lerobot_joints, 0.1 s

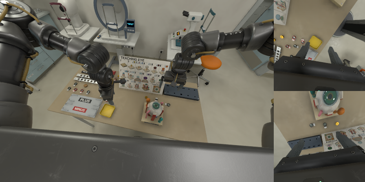R joints 105 25 -116 112 -67 6 3, 482 -184 1103, 0 1 -100, 13 99 1, 108. L joints 104 24 -113 134 -69 -2 115, 378 175 1098, -1 0 -100, -99 -15 0, 63. Torso joints 910. Base. Camera 120 4 1593, 54 4 -84, 7 -100 0
{"right_j1.pos": 105.0, "right_j2.pos": 24.9, "right_j3.pos": -115.6, "right_j4.pos": 111.8, "right_j5.pos": -67.0, "right_j6.pos": 5.9, "right_j7.pos": 2.5, "right_grip.pos": 98, "left_j1.pos": 103.5, "left_j2.pos": 24.3, "left_j3.pos": -112.5, "left_j4.pos": 134.2, "left_j5.pos": -69.3, "left_j6.pos": -2.3, "left_j7.pos": 115.4, "left_grip.pos": 58, "t1.pos": 910.2, "forward.pos": 0.0, "left.pos": 0.0, "turn_left.pos": 0.0}

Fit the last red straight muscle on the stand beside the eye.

{"right_j1.pos": 104.4, "right_j2.pos": 24.9, "right_j3.pos": -115.8, "right_j4.pos": 111.5, "right_j5.pos": -66.9, "right_j6.pos": 5.2, "right_j7.pos": 2.2, "right_grip.pos": 100, "left_j1.pos": 103.4, "left_j2.pos": 24.3, "left_j3.pos": -112.6, "left_j4.pos": 134.3, "left_j5.pos": -69.3, "left_j6.pos": -2.4, "left_j7.pos": 115.4, "left_grip.pos": 58, "t1.pos": 910.5, "forward.pos": 0.0, "left.pos": 0.0, "turn_left.pos": 0.0}
